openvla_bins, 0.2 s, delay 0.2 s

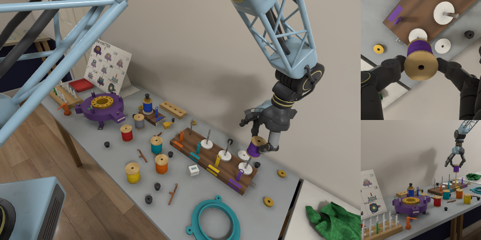R 291 80 652, -8 74 67, -6 -67 74, 41, tips 0 -33 176, 30 100 175, 0 31 178, -30 94 176. Base. Camera 645, 8 -77 -63

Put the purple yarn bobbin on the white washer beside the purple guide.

128 130 130 128 128 128 43 128 128 128 128 128 128 128 128 128 128 128 128 128 128 128
